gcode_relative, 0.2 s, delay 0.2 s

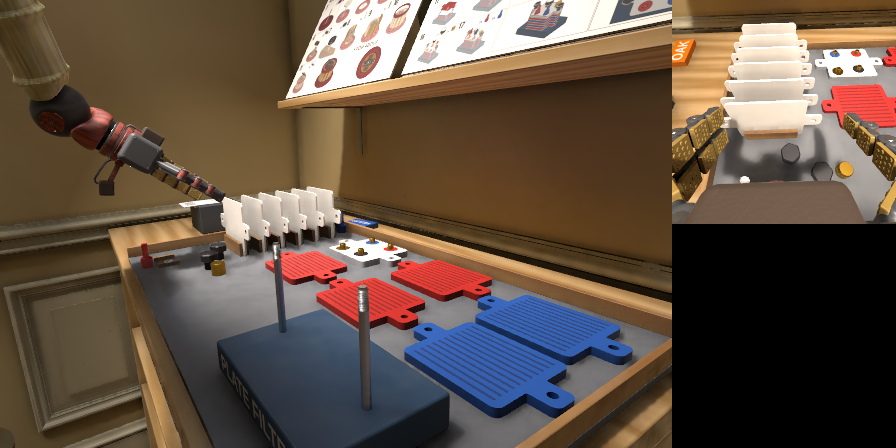R 436 513 138, 80 11 -59, 15 -99 2, 132. Camera 350 -313 252, 38 90 -23, 92 -39 -4

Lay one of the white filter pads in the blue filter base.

G91 G1 X0.8 Y2.6 Z-1.4 A0.0 B-0.4 C-0.1 S132.0
